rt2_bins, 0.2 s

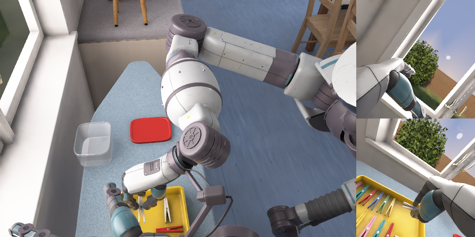R 698 44 974, 15 -3 -99, 98 -8 15, 0, tips 21 43 153, 24 71 155, 9 55 88. L 787 199 1241, 60 -76 -26, -80 -55 -22, 119, tips 21 14 152, 30 -130 154, 6 -130 154. Camera 656 443 1671, -9 -70 -71, -99 12 1

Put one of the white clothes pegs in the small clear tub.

0 131 121 140 120 119 153 255 128 128 128 128 128 128 128 128 128 128 128 128 128 128 128 0 128 128 128 128 128 128 128 128 128
